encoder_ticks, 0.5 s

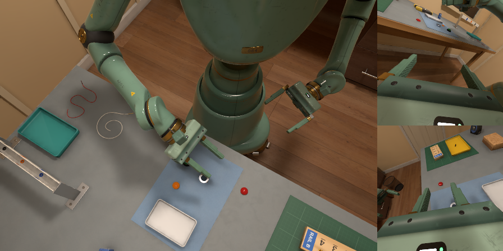R joints 8 40 -30 110 -126 38 -39, 446 -132 113, 53 70 -48, 78 -63 -6, 51. L joints -22 26 -21 92 -65 47 -130, 257 110 -6, 48 -85 -21, -84 -51 19, 110. Torso joints 366. Camera 642 -173 795, -42 -2 -91, 4 100 -5
2144,2507,1702,3303,618,2479,1606,51,1799,2347,1811,3090,1308,2583,573,110,366

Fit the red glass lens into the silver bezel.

2250,2322,1610,3120,413,2513,1650,44,1799,2347,1811,3090,1308,2584,572,110,366
